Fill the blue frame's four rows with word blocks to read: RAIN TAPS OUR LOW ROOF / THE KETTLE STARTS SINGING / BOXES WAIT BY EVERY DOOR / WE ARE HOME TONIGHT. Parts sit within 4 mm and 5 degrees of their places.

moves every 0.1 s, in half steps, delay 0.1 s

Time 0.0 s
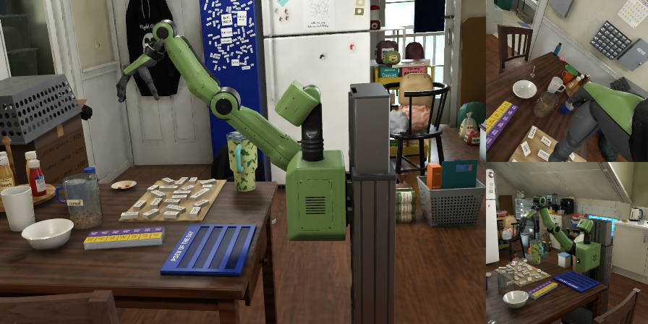C516 R411563659500600500401500514096t515488623i521606624m504606625r487607622e479573660

hold
R500498500
R500492500e500494500
R500484500e498486500
R500478500e498480500
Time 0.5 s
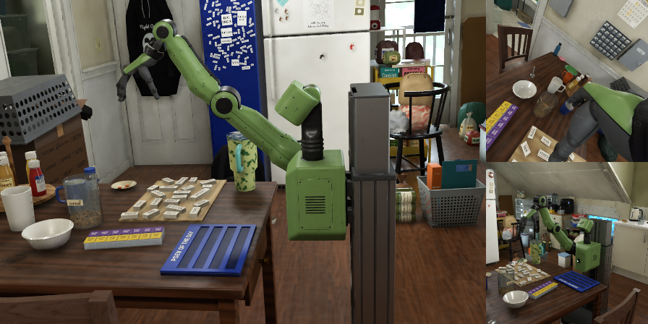C516 R411562659500600500401500514096t515488623i521606624m504606625r487607622e479571660

R500472500e500472500
R500464500e500466500
R500458498e500458500
R500452498e510444498
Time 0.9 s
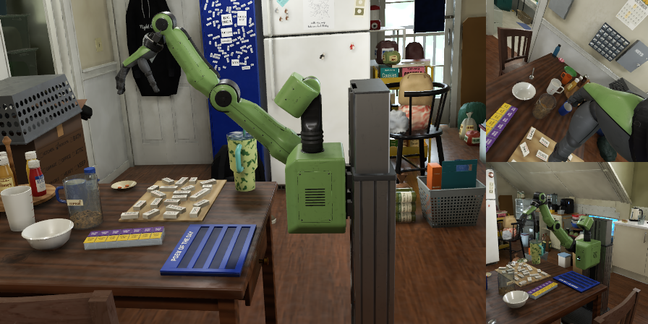C516 R411556659500600500401500514096t515488623i521606624m504606625r487607622e479566660

R500446498e526428496
R500442500e528424496
R500446500e514438498
R498450500e504450499
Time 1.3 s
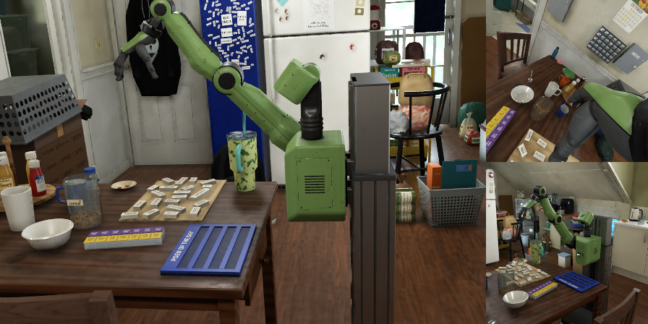C516 R411545659500600501401500515096t515488623i521606624m504606625r487607622e483553659

R496452501e502452500
R498452500e500454500
R502452500e496456501
R500448500e504450499
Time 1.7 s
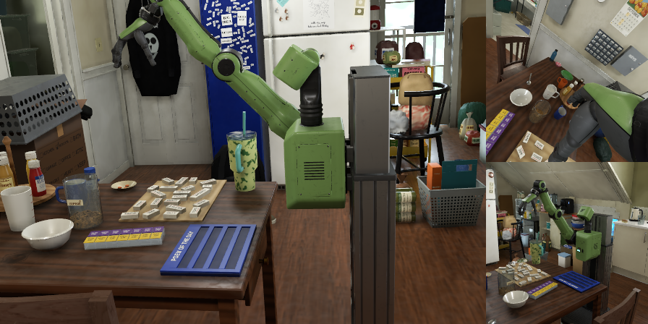C516 R411535659500600501401500515096t515488623i521606624m504606625r487607622e483543659

R498448500e506448499
R500448500e504450499
R500454498e494460501
R498454498e496458501
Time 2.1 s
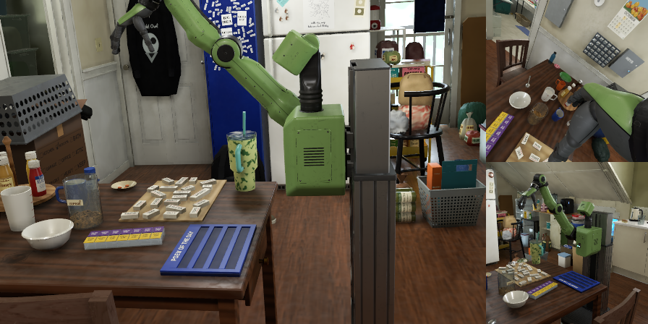C516 R411525659500600501401499515096t515488623i521606624m504606625r487607622e483532659

R498452500e500454500
R500448500e504448499
R502448500e506448499
R500448500e504448499
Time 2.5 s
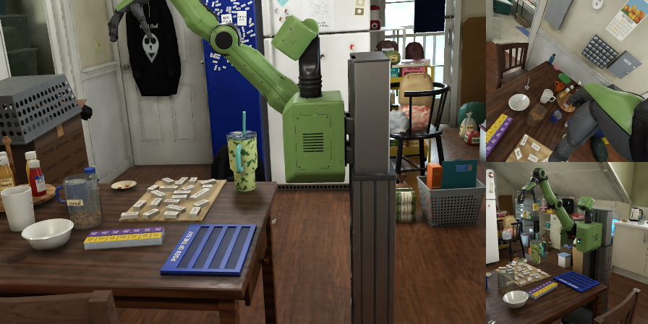C516 R411514659500600501401500515096t515488623i521606624m504606625r487607622e483520659

R498454498e496456501
R498454498e496458501
R498452500e498454500
R500450500e502452500
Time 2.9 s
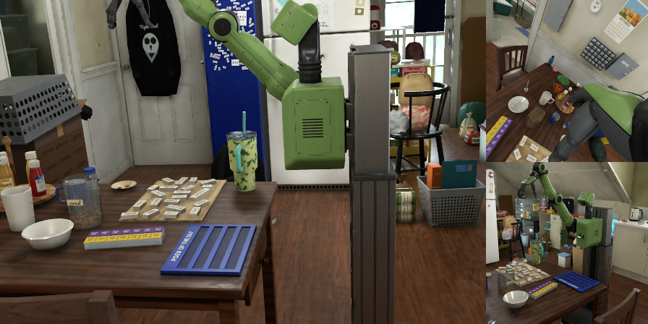C516 R411505659500600501401500515096t515488623i521606624m504606625r487607622e482513659

R502450500e500454500
R500448500e504450499
R498450500e502452500
R500450500e502450500
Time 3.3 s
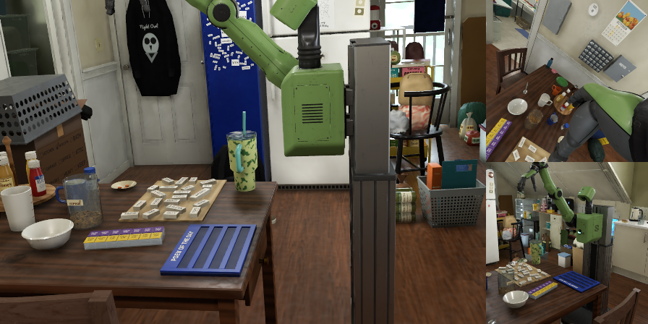C516 R411494659500600501401499515096t515488623i521606624m504606625r487607622e483500659

R500452500e502452500
R500450500e502452500
R500450498e502452500
R498452498e500452500
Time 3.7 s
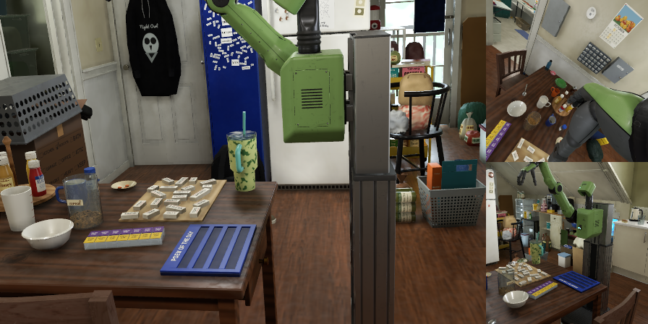C516 R411485659500600501401500515096t515488623i521606624m504606625r487607622e483493659

R498450500e502452500
R500450500e500452500
R500452500e496458501
R500458500e480472503
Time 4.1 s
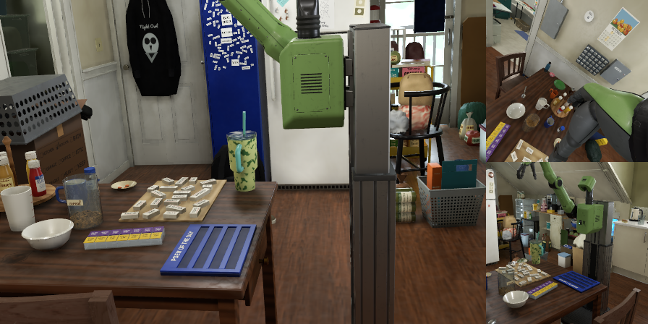C516 R411474659500600501401500515096t515488623i521606624m504606625r487607622e482481659

R498466500e470488505
R498476500e480488503
R498484500e494486501
R502488500e502488500
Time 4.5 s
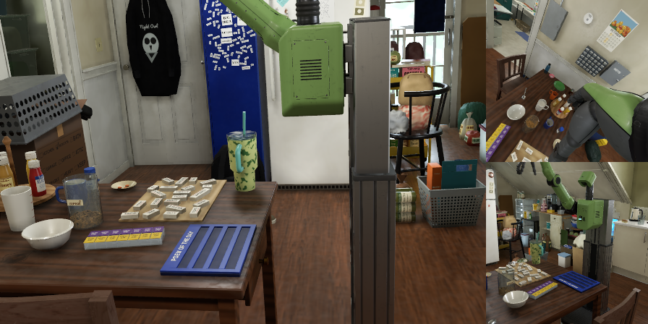C516 R411469660500600500401500514096t515488623i521606624m504606625r487607622e479478660

Re502494500
hold
hold
hold
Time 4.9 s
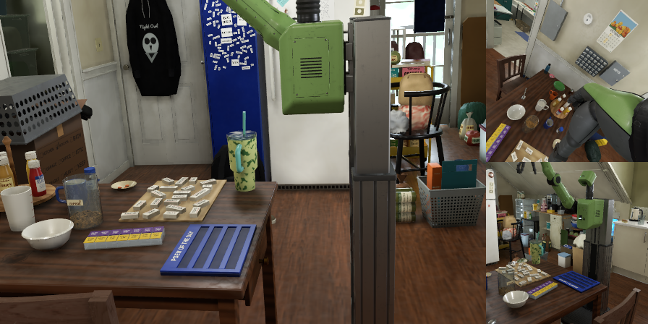C516 R411468659500600500401500514096t515488623i521606624m504606625r487607622e479477660

E495496
E486487
E479482
hold
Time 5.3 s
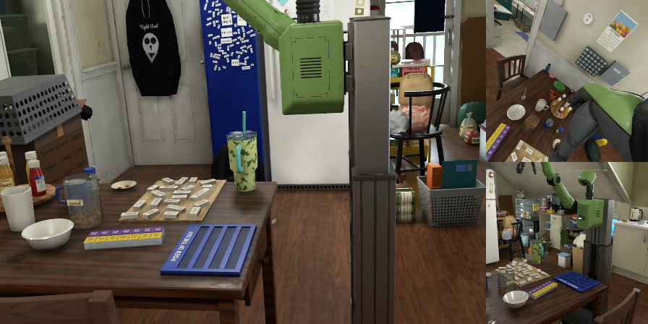C516 R411468659500600500401500514096t515488623i521606624m504606625r487607622e479477660

hold
hold
hold
hold
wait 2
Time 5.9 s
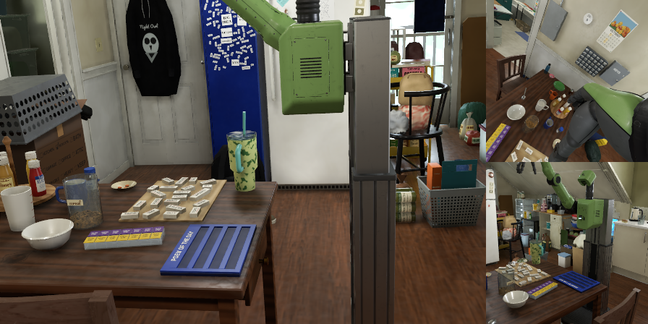C516 R411468659500600500401500514096t515488623i521606624m504606625r487607622e479477660

hold
Rr500498500
Ri501500500m501500500r500475500
Ri502500500m502500500r501445484
Ri502500500r502442458
Rr502465447
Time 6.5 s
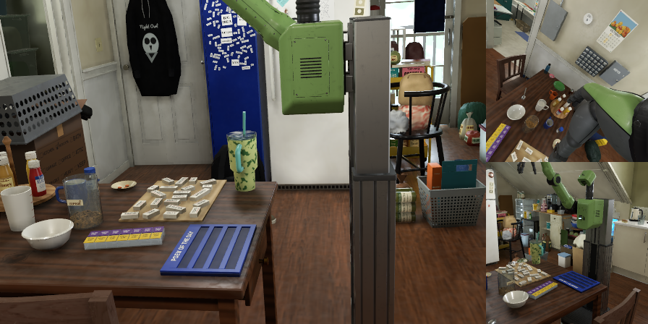C516 R411468659500600500401500514096t515488623i523605624m505606625r488562613e479477660

Rr501491466
Rr501499486
Rr501499496
R496504501t500505501i500492501m500495500
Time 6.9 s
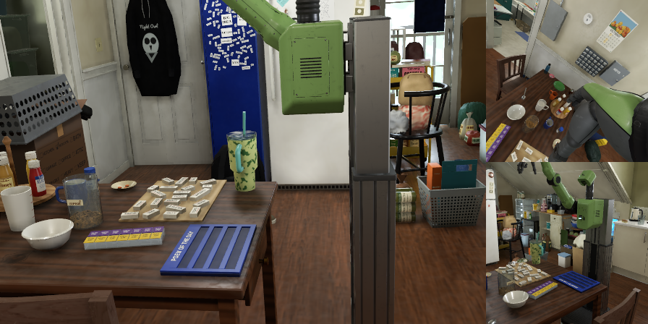C516 R411468659500600500401500514096t515488623i523606624m506606625r490540567e479477660

R483522508503496497500t500512501i500485501m500488500
R469544518507490494500t500512501i500486500m500488500
R454568530508486492500t500513500i501489500m500488500
R445584536510484491500t500512500i501488500m500488500
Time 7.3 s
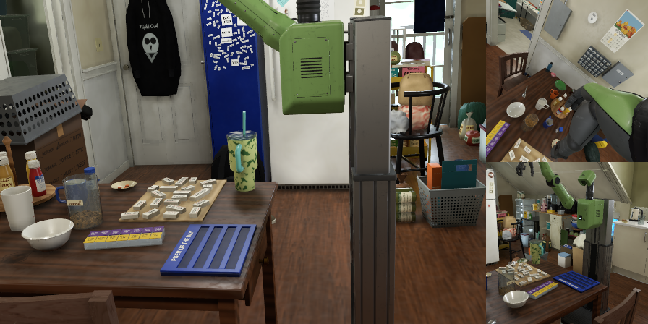C516 R407473662502600503400502510077t515500624i523590625m506594625r490540566e477479661

R443592538510482489500t500513500i500488500m500488500
R449592535510482489500t500512500i500488500m501488500
R455592533510482491500t500511500i500495500m501488500
R456594533510480491500t500509500i500495500m500490500
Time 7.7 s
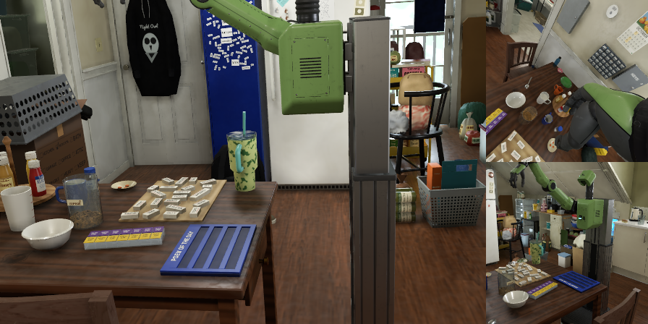C516 R396492669509599511400509498046t515516624i524575625m506579625r490540566e470489664

R459598534510480489500t500502500i500496500m500495500
R463598535510482489500t500503500m500497500
R467600535510482491500t500503499m500497499
R471600534510482491500t501512498i499494499m500493498r500500498
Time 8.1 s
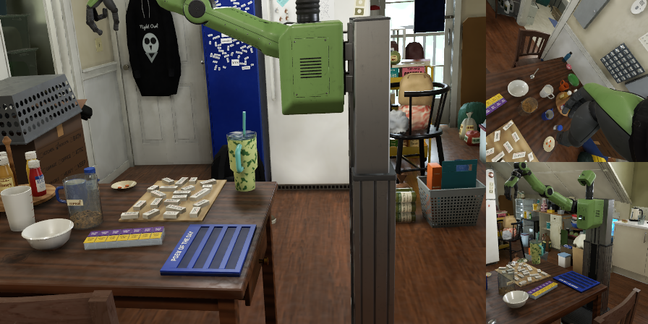C516 R388512677514597519403517485034t515521624i524571625m507571625r490540566e465500668

R473600533510482491500t500503500i500498500m500498500r500500499
R477602534510482489500t500498501i500501500m500502501
R481604533510482489500m500504501r500500501
R485604532508482492500
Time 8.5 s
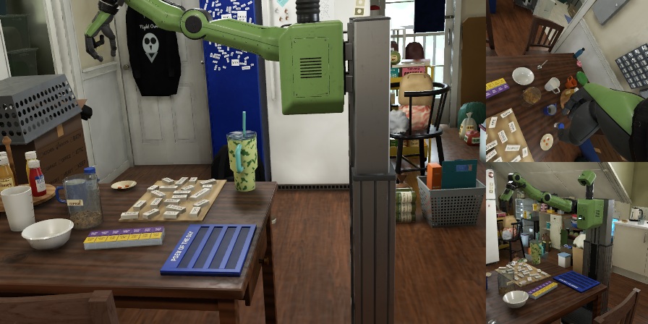C516 R383533684517594528407525474029t515525624i524569625m506569625r490540565e461511671

R489606531508482492500
R491606533510480489500
R495606532510480489500
R499604531508480492500
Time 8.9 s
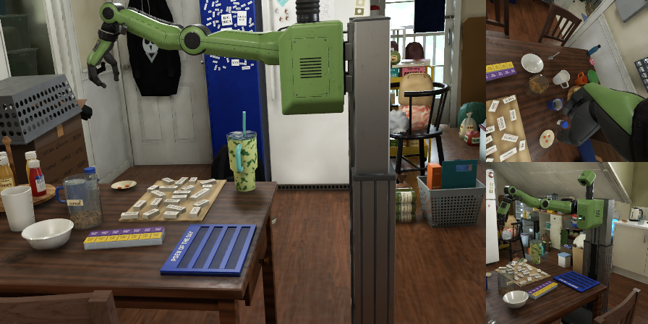C516 R381555691519591536413533463032t515524625i524570625m506570625r490540566e459523674

R503608530508482492500
R507604531508482490500
R511606530508480490500
R515604529508480490500
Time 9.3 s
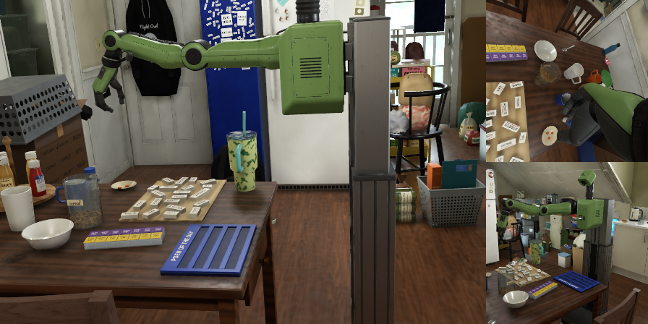C516 R382579699520587545422542453032t515524625i524570625m506570625r490540566e459538677

R520606530508480490500
R521606530508480490500
R523604529508480490500
R527598526508480490500
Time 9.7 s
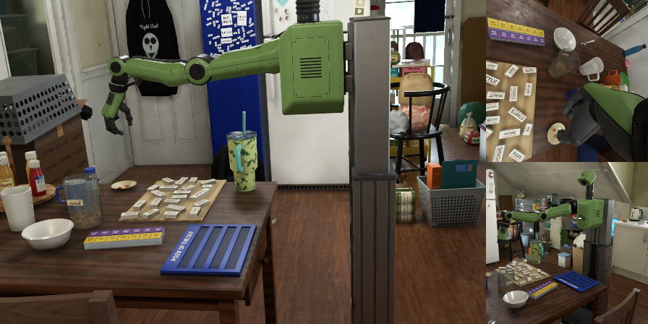C516 R386598704519583552432549446032t515524625i524570625m506570625r490540566e461547679

R526582523506484490500
R520560516504488493500
R510530508
hold
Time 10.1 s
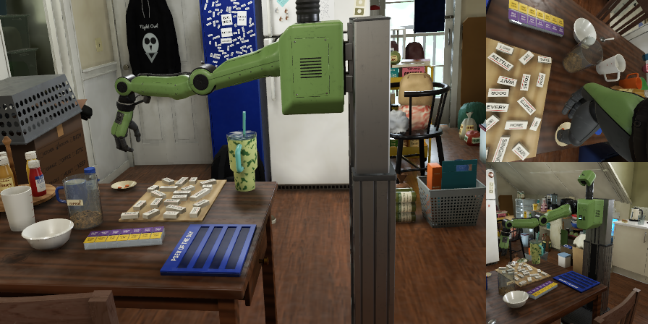C516 R391614709518580557441555441032t515524625i524570625m506570625r490540566e463557680

hold
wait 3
E508500
E528501
R500500500 E558504
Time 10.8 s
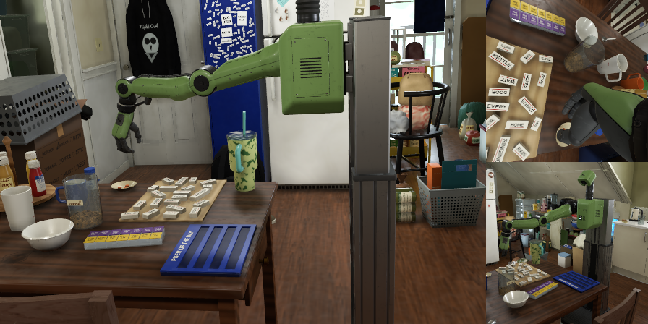C516 R391614709518580557441555441032t515524625i524570625m506570625r490540566e463557680

R500500500500498500500 E592507
E622510
E645511
E658512
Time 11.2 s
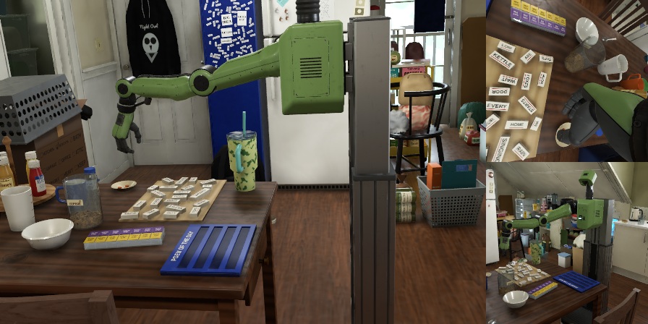C516 R391614709518580557441555441032t515524625i524570625m506570625r490540566e463556680

E660512
E651512
E632510
E604508
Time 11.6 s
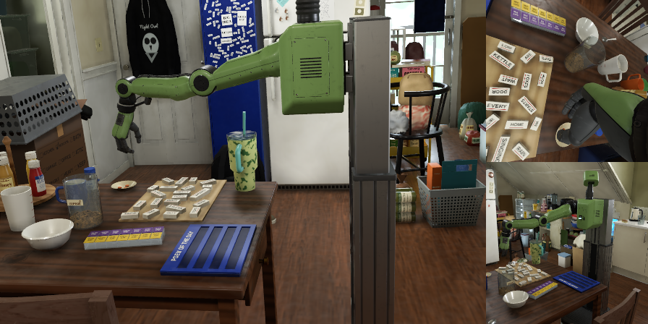C516 R391614709518580557441555441032t515524625i524570625m506570625r490540566e463556680

E568505
hold
hold
hold
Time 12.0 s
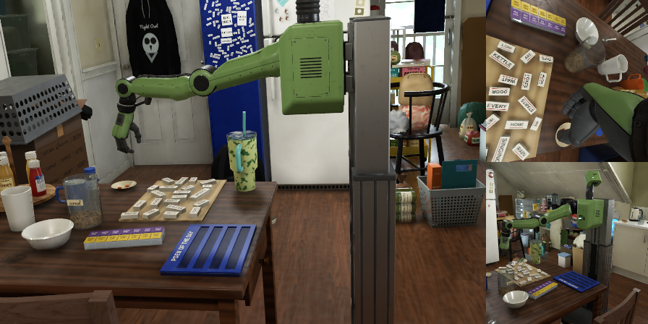C516 R391614709518580557441555441032t515524625i524570625m506570625r490540566e463556680

hold
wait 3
E495500
E480500
E458500
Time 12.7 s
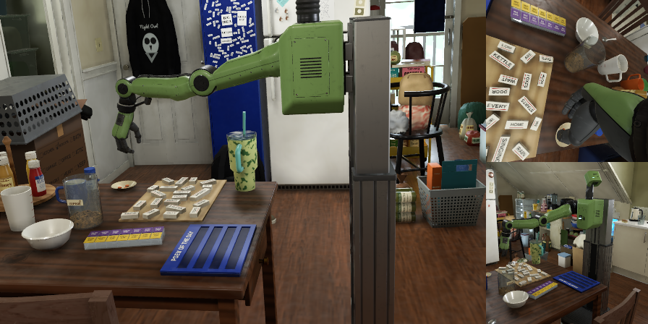C516 R391614709518580557441555441032t515524625i524570625m506570625r490540566e463556680

E431500
E404500
E380500
E358500
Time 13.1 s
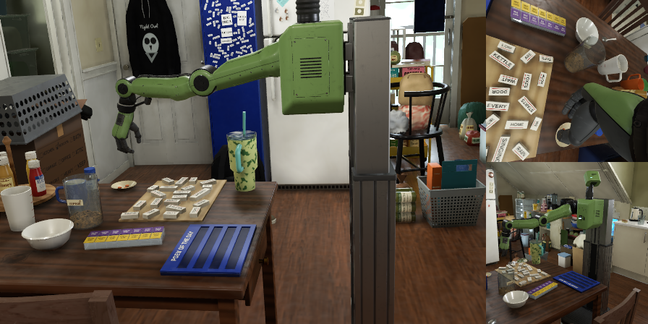C516 R391614709518580557441555441032t515524625i524570625m506570625r490540566e463556680

E341500
E327500
E318500
E313500
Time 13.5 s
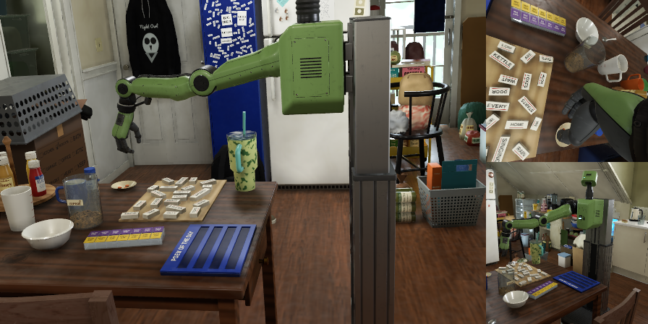C516 R391614709518580557441555441032t515524625i524570625m506570625r490540566e463556680

E314501
E320501
E331500
E345500
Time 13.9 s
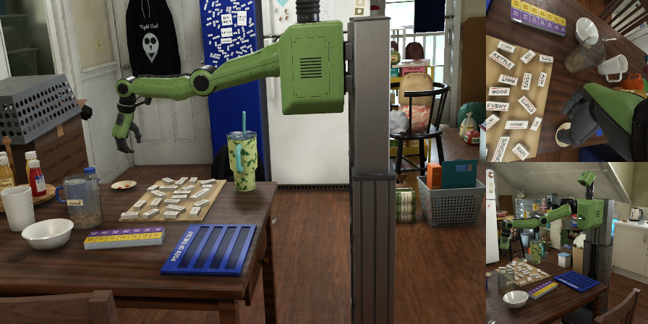C516 R391614709518580557441555441032t515524625i524570625m506570625r490540566e463556680

E364500
E387500
E412500
E440500
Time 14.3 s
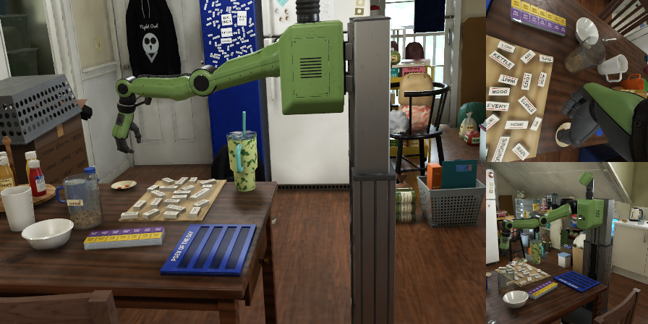C516 R391614709518580557441555441032t515524625i524570625m506570625r490540566e463556680

hold
hold
hold
hold
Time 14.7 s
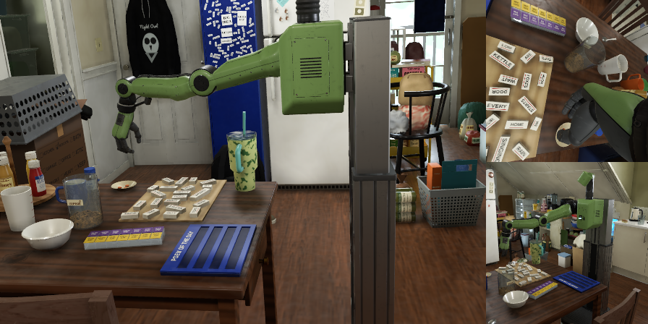C516 R391614709518580557441555441032t515524625i524570625m506570625r490540566e463556680

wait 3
E506500
E527501
E558502
E588503
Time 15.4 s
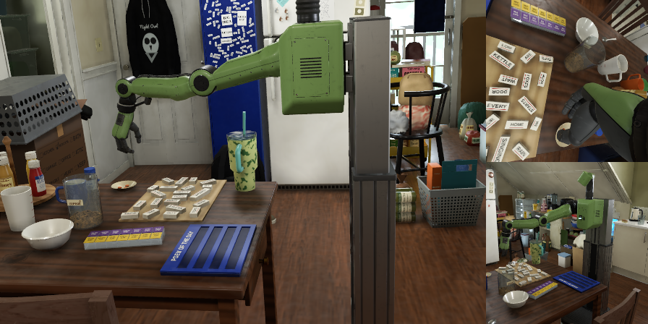C516 R391614709518580557441555441032t515524625i524570625m506570625r490540566e463556680

E602503
E595503
E567502
hold
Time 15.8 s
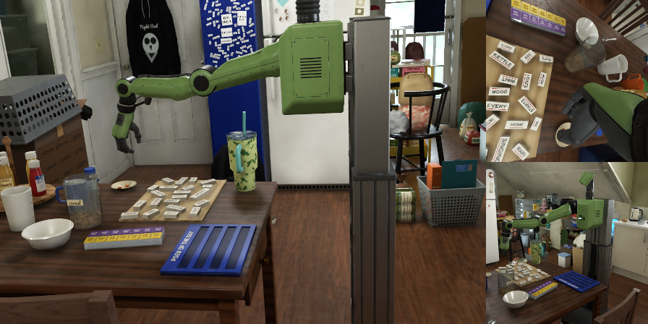C516 R391614709518580557441555441032t515524625i524570625m506570625r490540566e463556680

hold
hold
hold
hold
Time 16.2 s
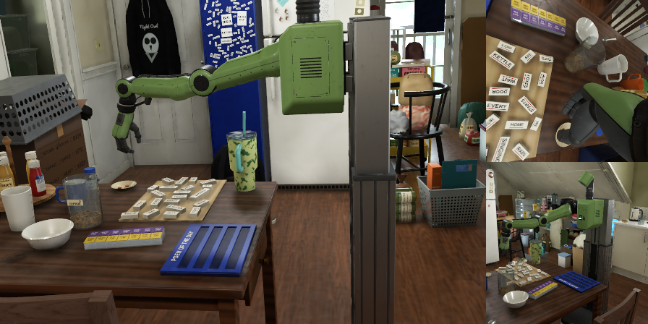C516 R391614709518580557441555441032t515524625i524570625m506570625r490540566e463556680

hold
R495498487500506506500
R489496473500510511500
R488494458498514517500
R492488451496516521500
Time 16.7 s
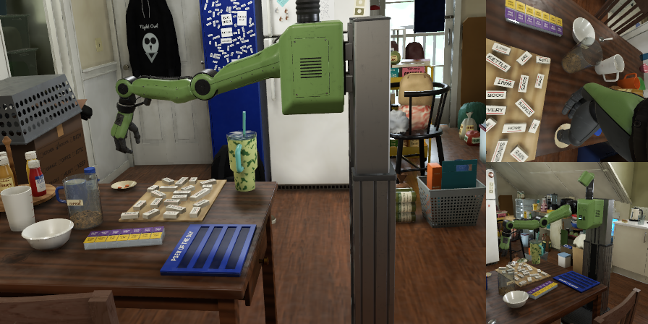C516 R389613705516581556436552443032t515524625i524570625m506570625r490540566e465564678

R501486443495518523500
R511484442492518523500
R520482442489520523500
R530480440486520523500
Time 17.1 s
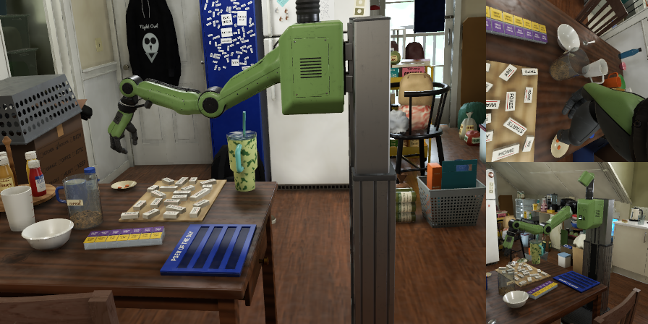C516 R389611695510585551423540449032t515524625i524570625m506570625r490540566e470576674

R540478441486520523500
R548476441484518523500
R557472443482518522500
R565470446481520523500
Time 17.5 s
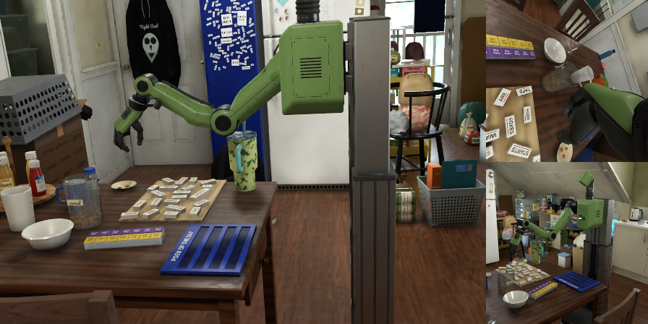C516 R398606681501592540411519459032t515524625i524570625m506570625r490540566e481593666

R574470449479520522500
R581468453478520520500
R587466455478520520500
R591466460476520522500
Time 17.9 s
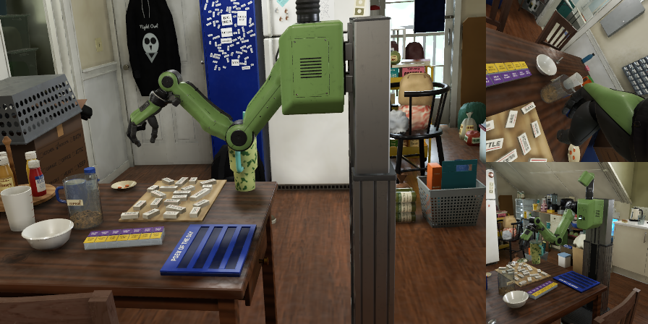C516 R411601671492596528405501469032t515524625i524570625m506570625r490540566e490601661

R595466464475520520500
R595466469475518518500
R583472477479516513500
R563480483485512510500
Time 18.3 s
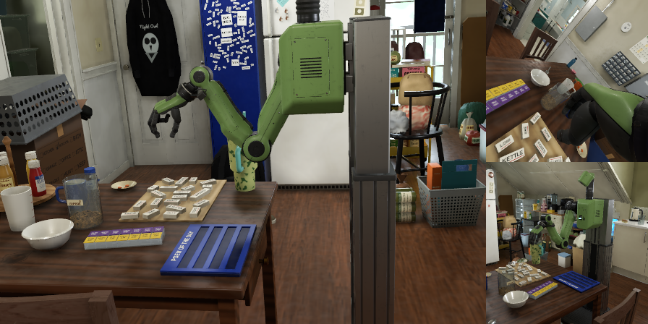C516 R430594663480597513403482484032t515524625i524570625m506570625r490540566e503609655

R534488491
hold
hold
hold
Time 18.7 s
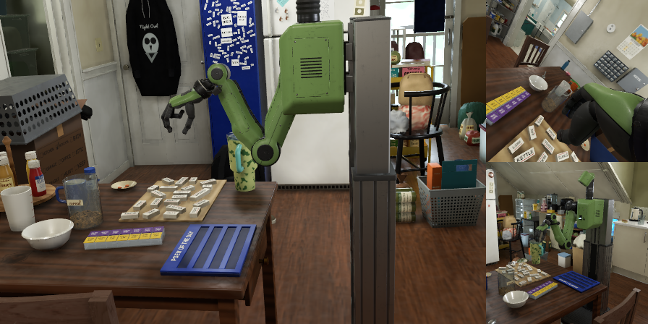C516 R438591661476597507403477490032t515524625i524570625m506570625r490540566e508612652

R500500500500500500500
hold
B499500498
B498500494
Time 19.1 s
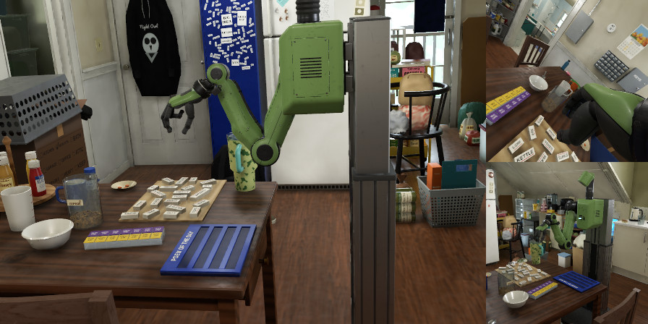C516 R438591661476597507403477490032t515524625i524570625m506570625r490540566e508612652

B496500486
B493500478
R501500501 B490500470
B488500464
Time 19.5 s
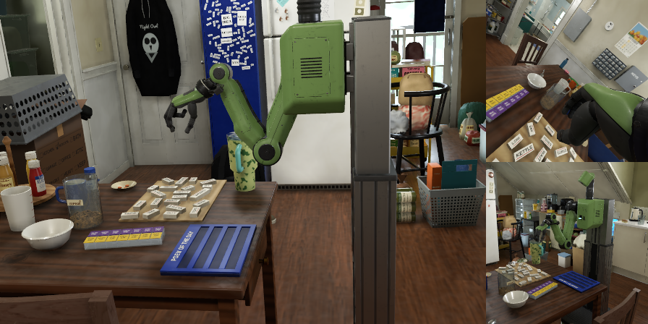C516 R442591666477597509403477495032t515524625i524570625m506570625r490540566e513612654

B486501457
B484501450
R502498501 B482501444
B480501439
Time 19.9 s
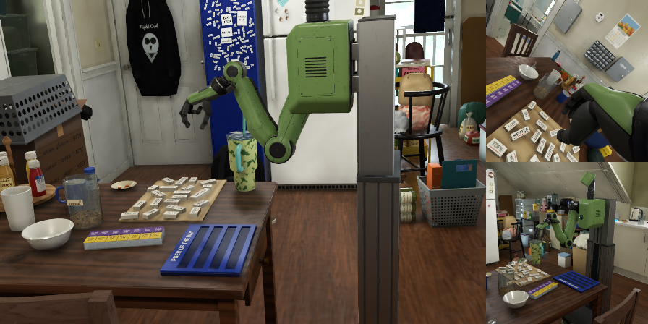C516 R453591677478597511403477505032t515524625i524570625m506570625r490540566e522612657

B479501433
B477502428
R500500500500502500500 B476502423
B474502421
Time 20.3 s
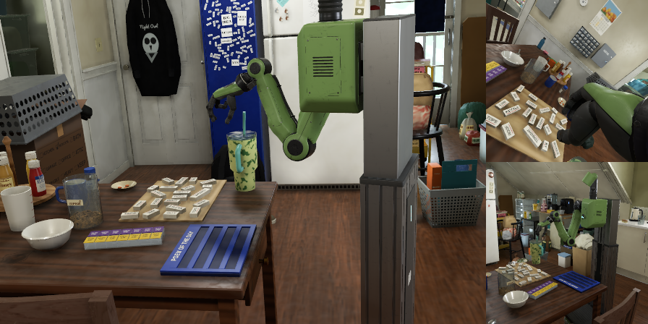C516 R479591694481597516406477526032t515524625i524570625m506570625r490540566e544612661

B473502418
B472502415
B471503412
R502500498 B471503411
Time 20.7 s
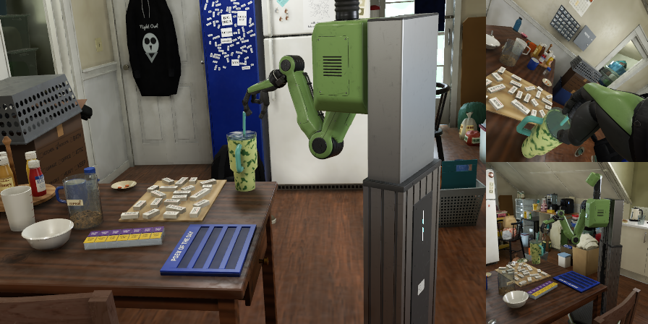C516 R506591706484597519414477545032t515524625i524570625m506570625r490540566e561612660

B471503412
B472503413
R498500500 B472503413
B472503414
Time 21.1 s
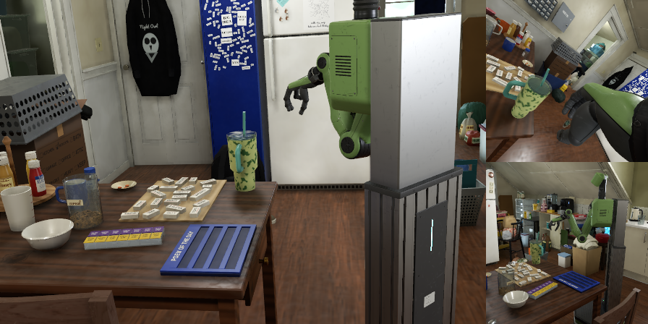C516 R543591711489597523428477566032t515524625i524570625m506570625r490540566e584612654

B472503416
B473502419
B474502422
B476502425
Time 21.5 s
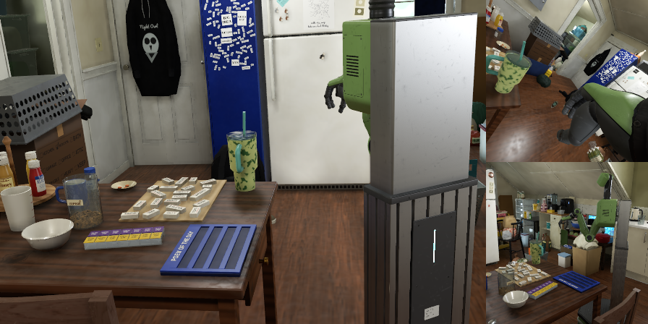C516 R578591708495597525447477581032t515524625i524570625m506570625r490540566e604612642

B477502428
B479502434
R498500501500500500500 B480502439
B482502445
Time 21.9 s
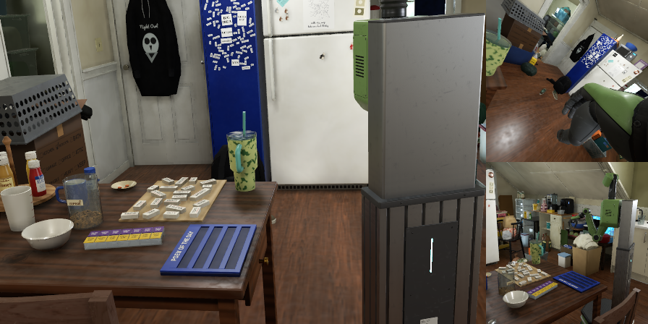C516 R606591698500597525464477591032t515524625i524570625m506570625r490540566e618612629

B484502451
B487501459
B489501465
R498500501 B491501471
